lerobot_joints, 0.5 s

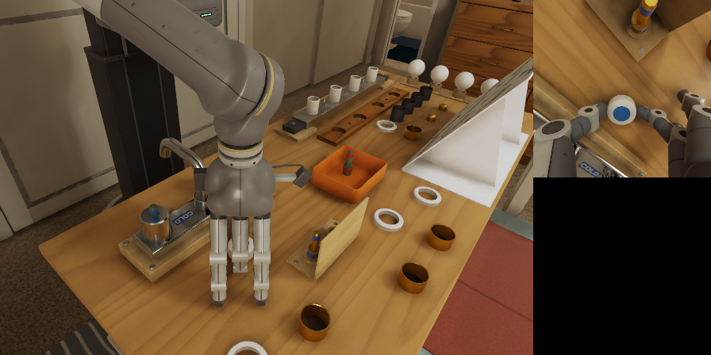R joints 58 80 64 77 -97 80 35, 661 -258 23, 0 0 -100, 72 -69 0, 45, tips 0 -36 175, 30 95 177, 0 32 177, -30 95 176. Torso joints 802. Base. Camera 955 -540 468, -53 61 -60, 73 68 4
{"j1.pos": 58.0, "j2.pos": 80.4, "j3.pos": 64.3, "j4.pos": 76.9, "j5.pos": -96.8, "j6.pos": 80.2, "j7.pos": 34.6, "grip.pos": 29, "thumb_x.pos": 0.0, "thumb_y.pos": -35.7, "thumb_z.pos": 174.9, "index_x.pos": 30.3, "index_y.pos": 94.6, "index_z.pos": 176.7, "middle_x.pos": 0.0, "middle_y.pos": 32.1, "middle_z.pos": 177.3, "ring_x.pos": -30.3, "ring_y.pos": 94.8, "ring_z.pos": 176.1, "t1.pos": 801.7, "forward.pos": 0.0, "left.pos": 0.0, "turn_left.pos": 0.0}

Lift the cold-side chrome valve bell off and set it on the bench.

{"j1.pos": 58.6, "j2.pos": 77.9, "j3.pos": 65.0, "j4.pos": 78.0, "j5.pos": -95.2, "j6.pos": 81.6, "j7.pos": 35.5, "grip.pos": 35, "thumb_x.pos": 0.0, "thumb_y.pos": -39.6, "thumb_z.pos": 174.8, "index_x.pos": 30.3, "index_y.pos": 105.1, "index_z.pos": 171.2, "middle_x.pos": 0.0, "middle_y.pos": 37.7, "middle_z.pos": 177.4, "ring_x.pos": -30.3, "ring_y.pos": 104.3, "ring_z.pos": 171.0, "t1.pos": 801.8, "forward.pos": 0.0, "left.pos": 0.0, "turn_left.pos": 0.0}
